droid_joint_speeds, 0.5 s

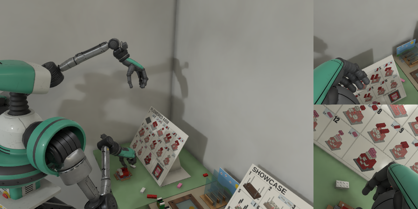R joints 13 24 -32 120 -15 -92 64, 466 -173 59, 14 -4 -99, 86 -50 14, 13, tips 15 27 124, 16 67 125, 7 43 74, -10 40 66, -21 39 60. L joints 125 -11 -81 36 111 -79 26, 506 -196 501, -27 -22 -94, -82 57 10, 45, tips 15 -17 124, 21 -77 125, 4 -77 125, -13 -77 122, -28 -80 109. Torso joints 267. Base. Camera -427 -862 878, 79 47 -38, 52 -85 3

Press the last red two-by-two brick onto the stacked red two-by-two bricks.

[-0.02, -0.01, -0.02, 0.03, -0.03, -0.02, 0.01, 0.86, 0.000, 0.000, 0.000, 0.000, 0.000, 0.000, 0.000, 0.000, 0.000, 0.000, 0.000, 0.000, 0.000, 0.000, 0.000, 0.00, 0.02, 0.00, 0.05, 0.00, 0.01, 0.02, 0.53, 0.000, 0.000, 0.000, 0.000, 0.000, 0.000, 0.000, 0.000, 0.000, 0.000, 0.000, 0.000, 0.000, 0.000, 0.000, 0.000, 0.001, 0.000, 0.000]
